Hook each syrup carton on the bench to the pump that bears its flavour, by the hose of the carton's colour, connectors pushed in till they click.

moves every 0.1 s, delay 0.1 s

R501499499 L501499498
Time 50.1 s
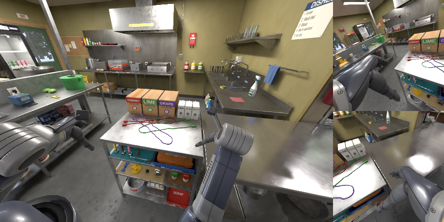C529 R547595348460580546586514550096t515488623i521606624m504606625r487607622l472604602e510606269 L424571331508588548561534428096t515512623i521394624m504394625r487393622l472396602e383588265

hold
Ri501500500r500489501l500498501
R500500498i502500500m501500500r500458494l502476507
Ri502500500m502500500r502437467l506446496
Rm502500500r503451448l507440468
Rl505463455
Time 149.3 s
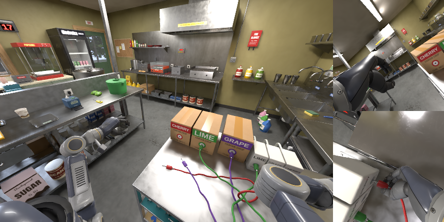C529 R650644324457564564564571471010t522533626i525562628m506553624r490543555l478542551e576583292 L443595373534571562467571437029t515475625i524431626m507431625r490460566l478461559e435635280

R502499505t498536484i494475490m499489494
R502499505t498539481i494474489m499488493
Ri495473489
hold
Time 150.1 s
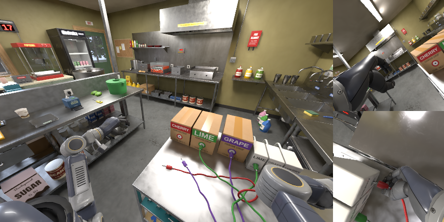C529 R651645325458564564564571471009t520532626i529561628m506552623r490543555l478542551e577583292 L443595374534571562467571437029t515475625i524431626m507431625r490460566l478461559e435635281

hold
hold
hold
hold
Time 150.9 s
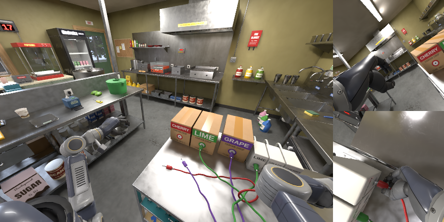C529 R651644325458564564564571471009t521533625i528562628m506552623r490543555l478542551e577583291 L443595373533571562467571437029t515475625i524431626m507431625r490460566l478461559e435635280

R500500497t499537483i492475490m499490494r500500501
R500501494500500501500t497523491i494485494m500499498r500500503l500499501
Rt495504497i494499497m500510501r500496505l501499504
R500499495t494494499i494507499m500515502r500497508l501497508
Rt493493499i497505498m500515502
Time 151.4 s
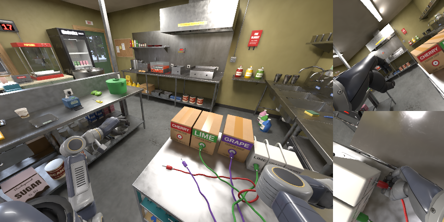C529 R651644325457564564564572471014t520532625i526563627m506558624r490541560l478541553e578583291 L443595373533571562467571437029t515475625i524431626m507431625r490460566l478461559e435635280

Rt495494499i498505498m500508501r500500504
Ri499502499m500502500r500500502l500500502
Rt500499500
R501499502499501500500t501501501i500499501
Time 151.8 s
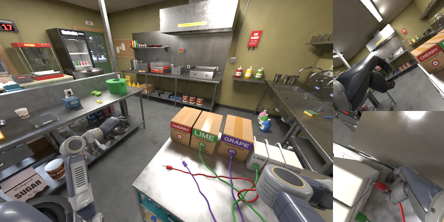C529 R651645324457564564564572471029t514525624i524568625m506568625r490540565l479539559e578583291 L443595373533571562467571437029t515475625i524431626m507431625r490460566l478461559e435635280

R502498504498502501500
R502497504497503501500t501501500
R502497503497503501500
R501498502
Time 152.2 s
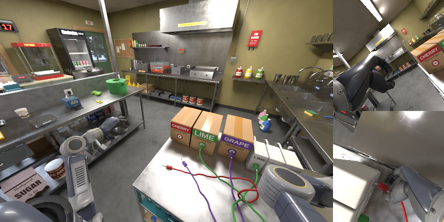C529 R652644325458565563562571467028t514525625i524567626m506568625r490540566l479539560e579583291 L443595373534571562467571437029t515475625i524431626m507431625r490460566l478461559e435635280

hold
hold
Rt500504500i500495500m500496500
hold
